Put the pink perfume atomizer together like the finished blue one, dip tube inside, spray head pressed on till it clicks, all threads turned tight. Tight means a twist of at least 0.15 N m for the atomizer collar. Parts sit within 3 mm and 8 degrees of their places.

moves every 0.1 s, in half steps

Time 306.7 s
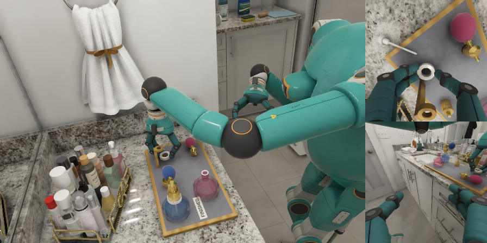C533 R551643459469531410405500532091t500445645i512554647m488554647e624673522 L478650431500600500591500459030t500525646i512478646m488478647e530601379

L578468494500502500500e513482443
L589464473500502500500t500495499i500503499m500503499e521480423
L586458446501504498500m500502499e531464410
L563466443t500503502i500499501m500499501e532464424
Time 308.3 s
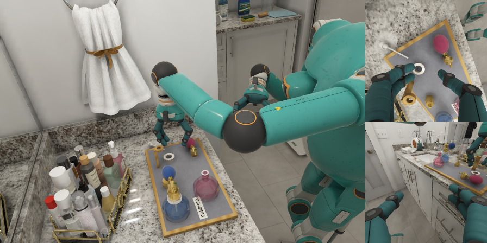C533 R551643459469531410405500532091t500445645i512554647m488554647e624673522 L485642435502600500596498471046t500532646i512469647m488469647e530594378

L468510501499482502500
L485518474499482502500
L495526468502486501500
L500526479502492501500
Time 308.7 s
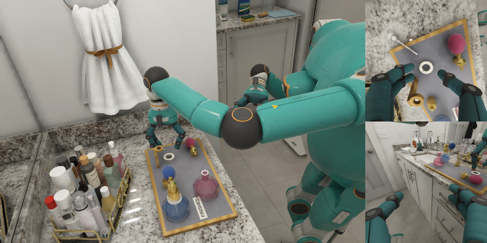C533 R551643459469531410405500532091t500445645i512554647m488554647e624673522 L480645433501600500599499483046t500532646i512469647m488469647e530595379

L502518492500496500500
hold
L500500500
hold
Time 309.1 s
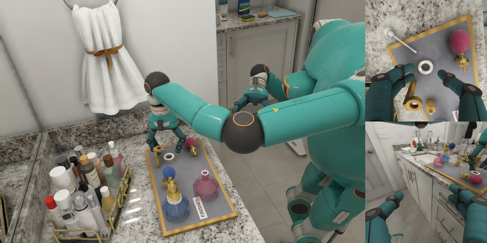C533 R551643459469531410405500532091t500445645i512554647m488554647e624673522 L480647432501600500599499485046t500532646i512469647m488469647e530596378

L500504500
L499514502
L499526502
L499530502
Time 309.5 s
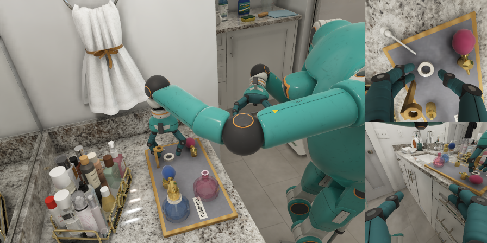C533 R551643459469531410405500532091t500445645i512554647m488554647e624673522 L480651432501600500599499485046t500532646i512469647m488469647e530597378

L500524500
L500512500499500502500
hold
hold
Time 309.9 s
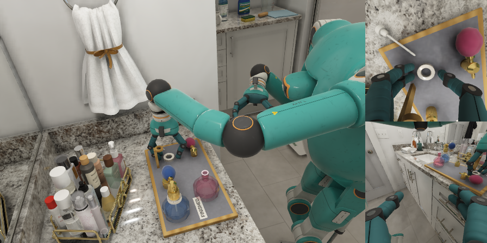C533 R551643459469531410405500532091t500445645i512554647m488554647e624673522 L480654432501600500599499485046t500532646i512469647m488469647e530599378

L500502500
L500504500
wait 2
Lt500491500i500508500m500509500
Lt500488500i500512500m500512500
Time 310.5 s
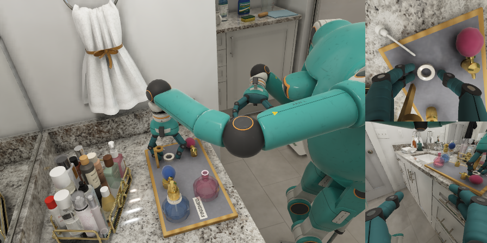C533 R551643459469531410405500532091t500445645i512554647m488554647e624673522 L480654432501600500599499485040t500529646i512472647m488472647e530599378

Lt500488500i500512500m500512500
Lt500496499i500502499m500503499
Lt500492497i500503498m500503498
hold
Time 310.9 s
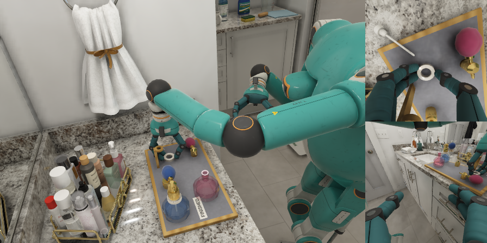C533 R551643459469531410405500532091t500445645i512554647m488554647e624673522 L480654432501600500599499485031t500525646i512478646m488477646e530599378

Lt500492498i500504499m500505499
hold
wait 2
L498498499
L498490499
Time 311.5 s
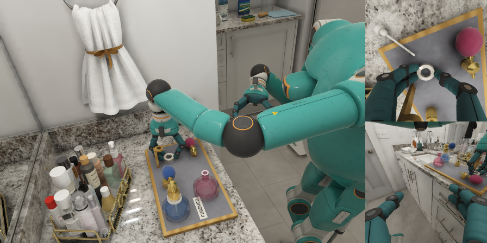C533 R551643459469531410405500532091t500445645i512554647m488554647e624673522 L480654432501600500599499485030t500524645i512478646m488477647e530599378

L500488500
L500492500
L500498500
hold
hold
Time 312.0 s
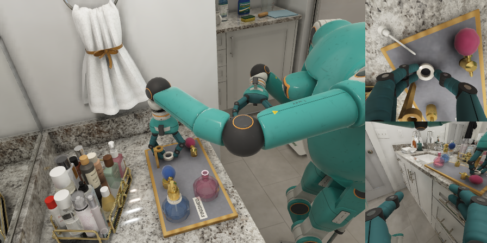C533 R551643459469531410405500532091t500445645i512554647m488554647e624673522 L480652432501600500599499485030t500524645i512478646m488477647e530598378

L504478509500502500500
L511456517500506500500
L527444513502508501500
L546446495502508501500
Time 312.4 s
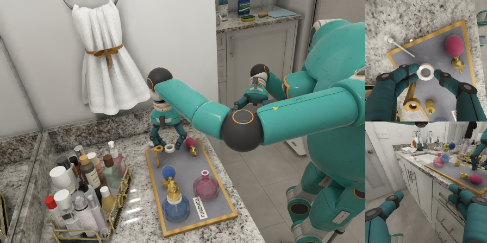C533 R551643459469531410405500532091t500445645i512554647m488554647e624673522 L483644434500600500598500481030t500524645i512478646m488477647e530595377

L560452464500508500500
L566464436501506498500
L567470418501506498500
L561474408501506498500
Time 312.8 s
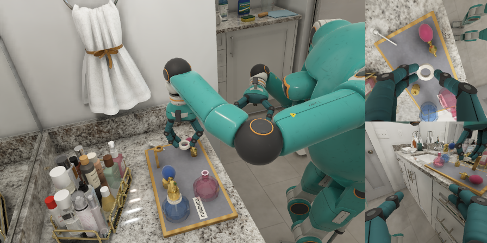C533 R551643459469531410405500532091t500445645i512554647m488554647e624673522 L497635423500600501597501476030t500524645i512478646m488477647e536591360

L551474405500506500500
L543472403500508500500
L537472402499510497500
L527476408499510497500
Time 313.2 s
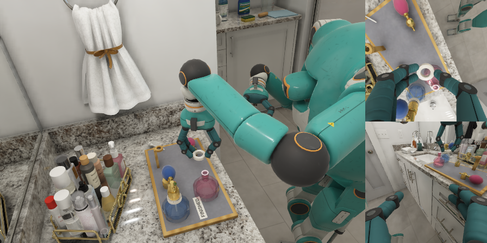C533 R551643459469531410405500532091t500445645i512554647m488554647e624673522 L506630404499600501596501471030t500524645i512478646m488477647e549586341

L516490429500508500500
L510502453500506500500
L503506477
L499502493498502499500
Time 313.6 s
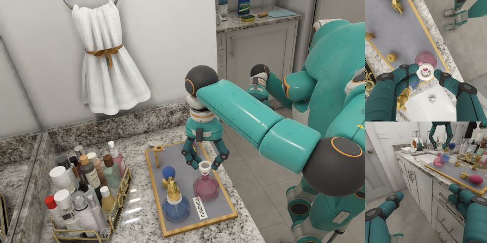C533 R551643459469531410405500532091t500445645i512554647m488554647e624673522 L509628390499600501594501466030t500524645i512478646m488477647e557583334

hold
L499500502
hold
hold
L500502500
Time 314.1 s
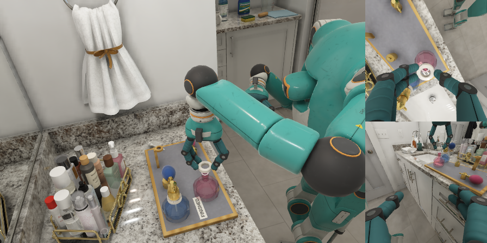C533 R551643459469531410405500532091t500445645i512554647m488554647e624673522 L509628390500600500594500465030t500524645i512478646m488477647e557584334

L497506501501500498500
L496510500
L498512499501500498500
L500512500
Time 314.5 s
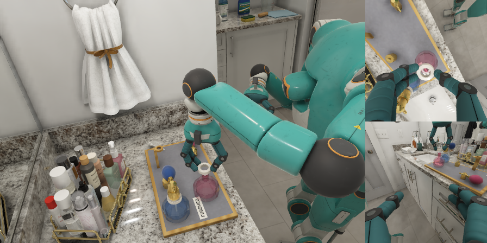C533 R551643459469531410405500532091t500445645i512554647m488554647e624673522 L509630390501600501594500465030t500524645i512478646m488477647e557584334

L500512500
L500512500
L500510500
L500510500
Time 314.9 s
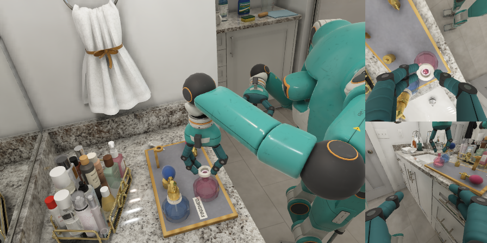C533 R551643459469531410405500532091t500445645i512554647m488554647e624673522 L509632390501600501594499465030t500524645i512478646m488477647e557585334

L500512500
L500512500
L500512500
L500512500
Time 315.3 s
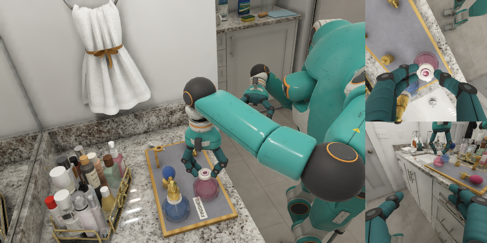C533 R551643459469531410405500532091t500445645i512554647m488554647e624673522 L509635390501600501594500465030t500524645i512478646m488477647e557586334

L500510500
L500510500
L500512500
L500510500
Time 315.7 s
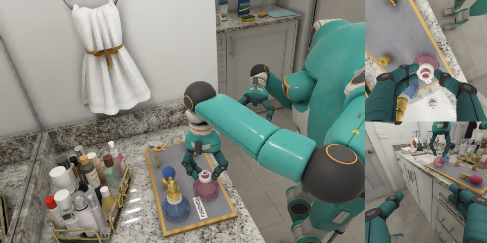C533 R551643459469531410405500532091t500445645i512554647m488554647e624673522 L509638390501600501594500465030t500524645i512478646m488477647e557587334

hold
hold
L500500500500496500500t500495499i500503500
L500500500500494500500t500498500i500501500m500502500
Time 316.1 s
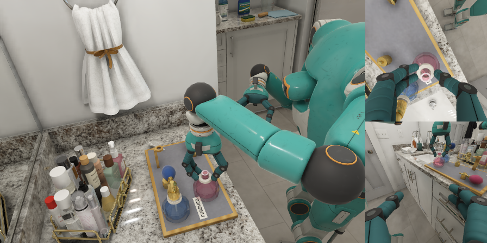C533 R551643459469531410405500532091t500445645i512554647m488554647e624673522 L509638390501600501594500466030t500524646i512478646m488477647e557587334

L500500500500494500500t500501500i500499500m500499500
L500498500500494500500t500502500i500498500m500498500
L500488500500494500500t500503500i500496500m500496500
L496472503502496501500t500504500i500495500m500495500
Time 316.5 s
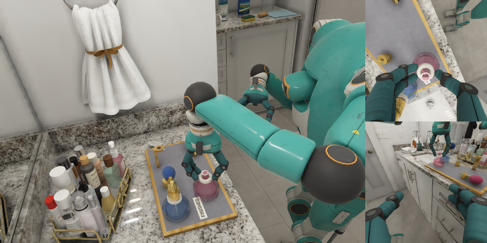C533 R551643459469531410405500532091t500445645i512554647m488554647e624673522 L509637390501600501595500470034t500526646i512476647m488475647e557587334

L486456517506490506500t500506500i500494500m500494500
L475448539512482511500
L460456565516476516500i500497500
L448470583520470518500
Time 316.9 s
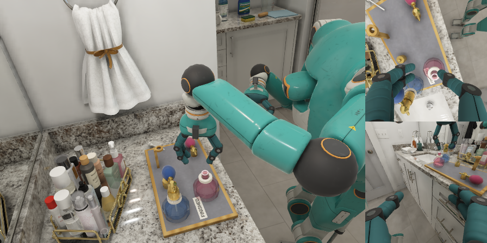C533 R551643459469531410405500532091t500445645i512554647m488554647e624673522 L503627399493599509598509483046t500532646i512470647m488469647e554586337

L443486592522466519500
L443502597526466519500
L446518596528468520500
L448530592529468518500
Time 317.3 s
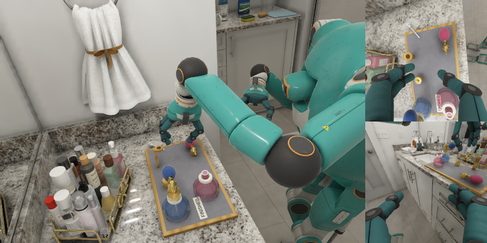C533 R551643459469531410405500532091t500445645i512554647m488554647e624673522 L490627419476594522597523510046t500532646i512469647m488469647e545591347

L448540588530468516500
L444546583531470514500
L437550579532472513500
L433554573532474513500
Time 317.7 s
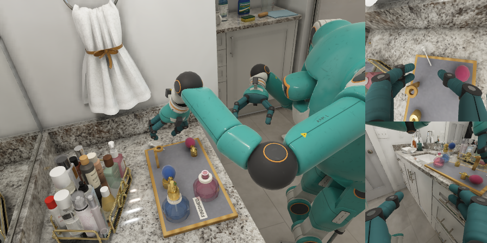C533 R551643459469531410405500532091t500445645i512554647m488554647e624673522 L477636439460585535589526538046t500532646i512469647m488469647e539602356

L435554565528476511500
L443556555526480507500
L457550538519486506500
L473538520513492505500
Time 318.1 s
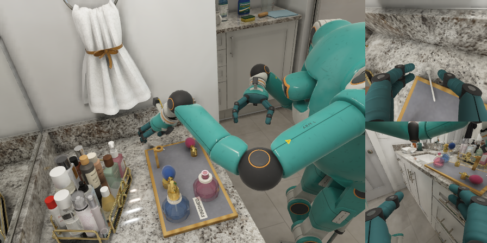C533 R551643459469531410405500532091t500445645i512554647m488554647e624673522 L465647451450575543580522555046t500532646i512469647m488469647e537613365

L489520508
L497508501
hold
hold
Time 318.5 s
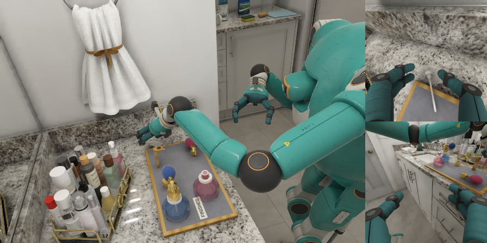C533 R551643459469531410405500532091t500445645i512554647m488554647e624673522 L463649452448573545579521557046t500532646i512469647m488469647e538615366

L502508501t500495500i500504500m500505500
L501514503499502502500t500494500i500505500m500506500
L500518504499504502500t500494500i500505500
L497516505499504502500t500494500i500505500m500506500
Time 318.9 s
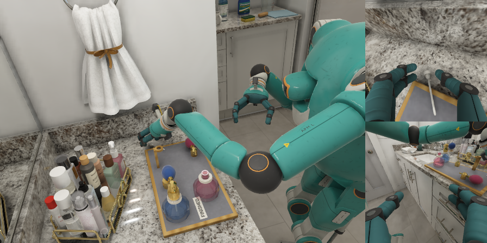C533 R551643459469531410405500532091t500445645i512554647m488554647e624673522 L463652453448573545580522556036t500526646i512474647m488474647e538616367

L497516505t500495500i500505500m500505500
L495516504t500498499i500501500m500502499
L495516504t500494498i500504499m500504499
L495514504t500499500i500502500m500501500
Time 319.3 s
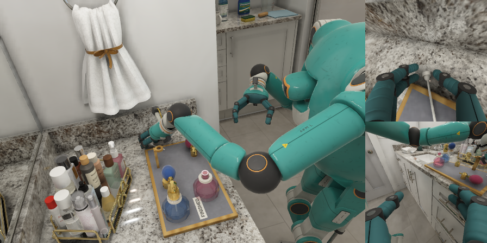C533 R551643459469531410405500532091t500445645i512554647m488554647e624673522 L462656454448573545580523555026t500521645i512478646m488479646e538618368

hold
Lt500502501
Lt500503501
hold
Lt500501501i500496500m500503501
Lt500497501i500495500
hold
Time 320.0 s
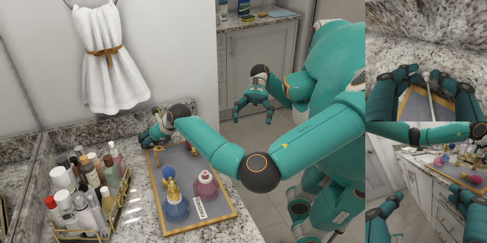C533 R551643459469531410405500532091t500445645i512554647m488554647e624673522 L462656454448573546580523555024t500519645i512476647m488480648e538618368

L498504499t500498501i500495501m500503501
Li500495500m500503500
Li500495500m500504500
Li500495500m500504500
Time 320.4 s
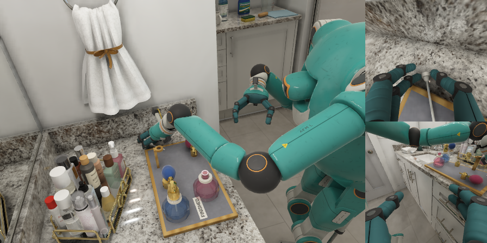C533 R551643459469531410405500532091t500445645i512554647m488554647e624673522 L462656454448572546580522555023t500517646i512471647m488483648e538618368

Li500495500m500504499
Li500495500m500505499
Li500495500m500505499
Li500496500m500505499
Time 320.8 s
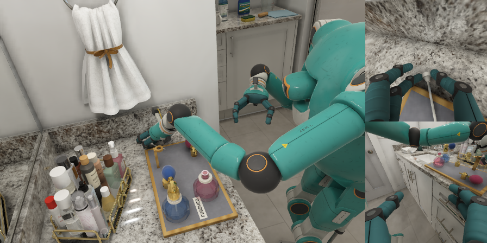C533 R551643459469531410405500532091t500445645i512554647m488554647e624673522 L462656454448572546580522555025t500517646i512465647m488487648e538618368

Li500497500m500505499
Lm500505499
L499502497m500506498
L502494496m500506498
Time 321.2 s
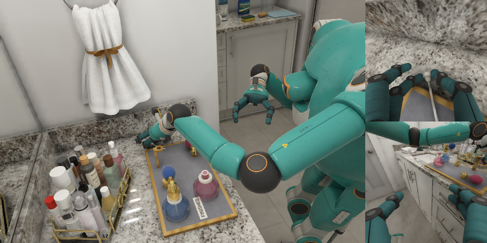C533 R551643459469531410405500532091t500445645i512554647m488554647e624673522 L462656454448573545580523555026t500518646i512463647m488488648e538618368

L506484494m500507498
L509470491500498500500m500507498
L511460488498492499500t500498500m500507497
L516444479494474494500
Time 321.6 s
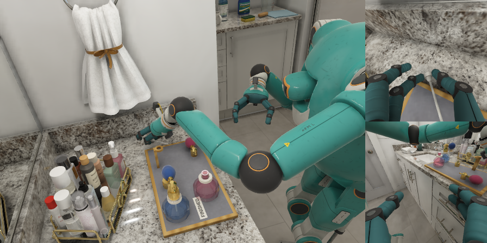C533 R551643459469531410405500532091t500445645i512554647m488554647e624673522 L465649451447574542578523559026t500520647i512463647m488491647e538615366

L519428469491456491500t500497500m500507497
L523420462490444493500
L523422458491436495500
L522428460492434498500
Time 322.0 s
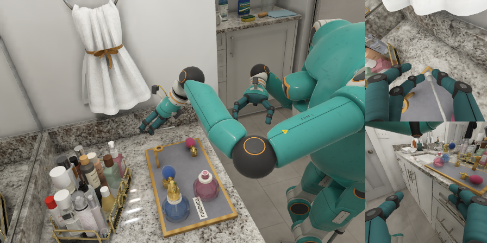C533 R551643459469531410405500532091t500445645i512554647m488554647e624673522 L469632442439578512547524585027t500520648i512463647m488491647e534606368

L524434463490434501500
L531440464490434506500e481444540
L536448467493436510500e483426536
L543460471492436514500e486424538
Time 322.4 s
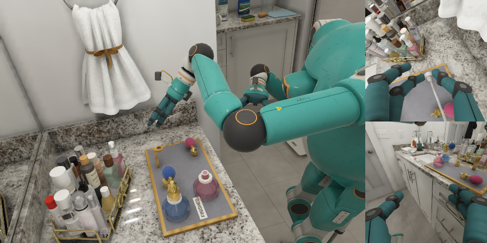C533 R551643459469531410405500532091t500445645i512554647m488554647e624673522 L476619433437574476501531595027t500520648i512463647m488491647e530593376

L546482477491436516500e490426544
L542512489491442520500e491426554
L530546498490448522500e493438567
L507582504491454520500e495470581
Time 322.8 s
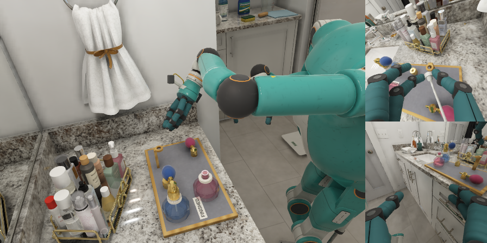C533 R551643459469531410405500532091t500445645i512554647m488554647e624674522 L484625431443562446458535584027t500520648i512463647m488491647e528579387

L485600508494460519500e496498591
L475608509495468518500e499520590
L476598507496476516500e503528583
L485570503497486510500e505520562
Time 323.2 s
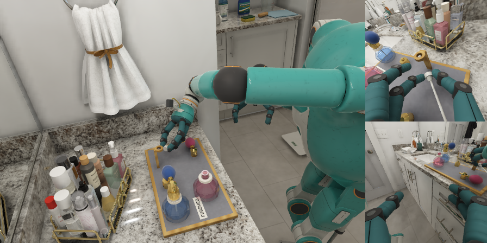C533 R551643459469531410405500532091t500445645i512554647m488554647e624673522 L479646432450552431436531570027t500520648i512463647m488491647e528581407

L495546502499492506500e504512539
L499524502e502506517
hold
hold
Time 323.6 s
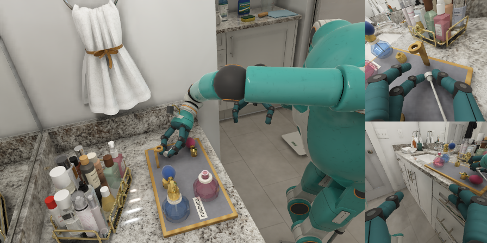C533 R551643459469531410405500532091t500445645i512554647m488554647e624673522 L479650432451551429433530568027t500520648i512463647m488491647e529583412

hold
L500506500
L500510500
L501514498
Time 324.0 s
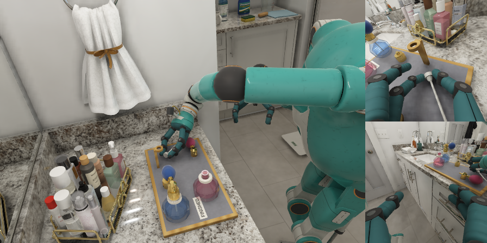C533 R551643459469531410405500532091t500445645i512554647m488554647e624673522 L479651432451551429434530568027t500520648i512463647m488491647e529584412

L501512498
L500508500
hold
hold
hold
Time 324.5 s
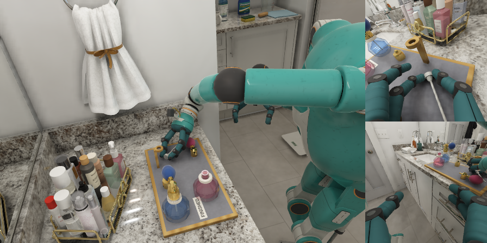C533 R551643459469531410405500532091t500445645i512554647m488554647e624673522 L479653432451551429434530568027t500520648i512463647m488491647e529585412

Lt500498500m500501500
Lt500499500m500501500
Lt500502500i500498500m500499500
Lt500503499i500497500m500498499
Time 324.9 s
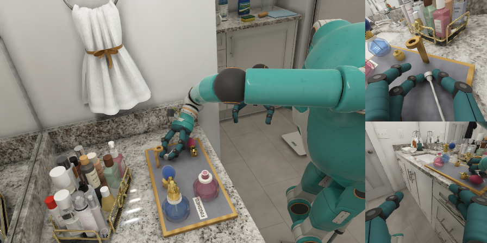C533 R551643459469531410405500532091t500445645i512554647m488554647e624673522 L479653432451551429434530568029t500522648i512462647m488490647e529585412

Lt500503499m500497499
Li500501500
Lt500504499i500504500m500491500
Lt500502499i500506500m500490500
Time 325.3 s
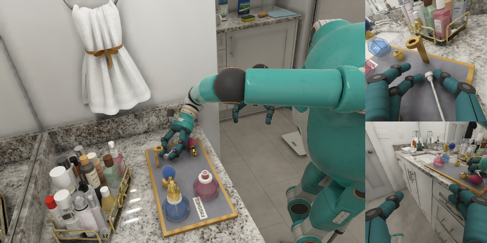C533 R551643459469531410405500532091t500445645i512554647m488554647e624673522 L479653432451551429434530568035t500525647i512463647m488485646e529585412

L501494498t500500499i500507500
L506482494i500507500e502470501
L509472491i500507500e503458499
L512466491t500499500i500507500e505458496
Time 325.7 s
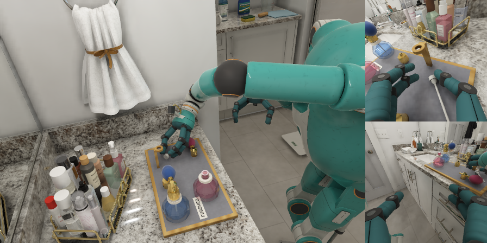C533 R551643459469531410405500532091t500445645i512554647m488554647e624673522 L481649430450551429434530568034t500525646i512470647m488478646e529580412

L511468492i500507500e505460496
L508472493t500499499i500506499e505464498
L506484494e504478497
L502490496i500503500
